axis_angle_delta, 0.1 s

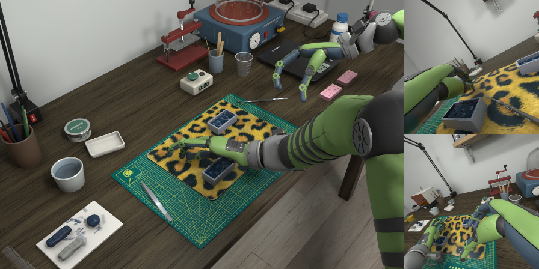R 628 -281 893, 1 77 -64, 100 -1 0, 59, tips 15 4 146, 23 78 144, 6 78 144. L 704 -39 749, 49 25 -83, -74 -39 -55, 14, tips 24 -84 133, 23 -98 144, 5 -128 143. Camera 234 444 1475, 51 -53 -67, -73 -68 -1

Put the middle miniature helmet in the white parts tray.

right thumb: 0.0 0.0 0.0; index: 0.0 0.0 -0.1; middle: 0.0 0.0 0.0
left position: -0.3 -0.1 -0.4; rotation: -0.69 0.72 -0.06 0.1; gripper: 1.5; thumb: 0.0 0.0 0.1; index: -0.1 0.0 0.0; middle: 0.0 0.0 0.0
